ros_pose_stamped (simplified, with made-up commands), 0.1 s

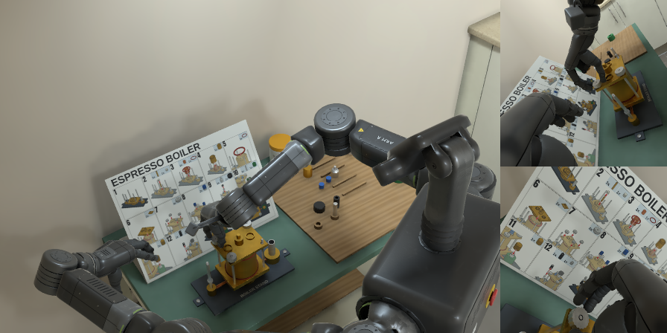R 542 -27 154, 3 -1 -100, 89 -45 3, 25, tips 12 26 124, 24 67 125, 6 67 126, -10 43 56, -22 42 50. L 596 195 209, -4 -28 -96, 10 95 -28, 96, tips 15 12 123, 21 -106 124, 4 -106 125, -13 -107 122, -28 -104 102. Base. Camera -147 727 1281, 45 -60 -66, -83 -56 -6
right_pose: {position: {x: 0.5420, y: -0.0272, z: 0.1541}, orientation: {x: 0.851, y: 0.524, z: 0.008, w: 0.013}}
right_gripper: {position: 0.0253}
right_thumb: {thumb_x: 0.0123, thumb_y: 0.0264, thumb_z: 0.1242}
right_index: {index_x: 0.0235, index_y: 0.0667, index_z: 0.1252}
right_middle: {middle_x: 0.0055, middle_y: 0.0668, middle_z: 0.1257}
right_ring: {ring_x: -0.0098, ring_y: 0.0428, ring_z: 0.0558}
right_little: {little_x: -0.0220, little_y: 0.0418, little_z: 0.0505}
left_pose: {position: {x: 0.5964, y: 0.1947, z: 0.2086}, orientation: {x: -0.051, y: -0.988, z: 0.143, w: 0.011}}
left_gripper: {position: 0.0960}
left_thumb: {thumb_x: 0.0150, thumb_y: 0.0120, thumb_z: 0.1231}
left_index: {index_x: 0.0211, index_y: -0.1057, index_z: 0.1242}
left_middle: {middle_x: 0.0040, middle_y: -0.1062, middle_z: 0.1253}
left_ring: {ring_x: -0.0125, ring_y: -0.1069, ring_z: 0.1215}
left_little: {little_x: -0.0281, little_y: -0.1044, little_z: 0.1022}
base: {forward: 0.0000, left: 0.0000, turn_left: 0.000}

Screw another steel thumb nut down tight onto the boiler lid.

right_pose: {position: {x: 0.5417, y: -0.0276, z: 0.1544}, orientation: {x: 0.693, y: 0.721, z: 0.011, w: 0.011}}
right_gripper: {position: 0.0257}
right_thumb: {thumb_x: 0.0138, thumb_y: 0.0260, thumb_z: 0.1242}
right_index: {index_x: 0.0235, index_y: 0.0668, index_z: 0.1251}
right_middle: {middle_x: 0.0055, middle_y: 0.0664, middle_z: 0.1256}
right_ring: {ring_x: -0.0098, ring_y: 0.0418, ring_z: 0.0598}
right_little: {little_x: -0.0220, little_y: 0.0408, little_z: 0.0535}
left_pose: {position: {x: 0.5964, y: 0.1948, z: 0.2083}, orientation: {x: -0.051, y: -0.988, z: 0.143, w: 0.012}}
base: {forward: -0.0002, left: 0.0000, turn_left: 0.000}
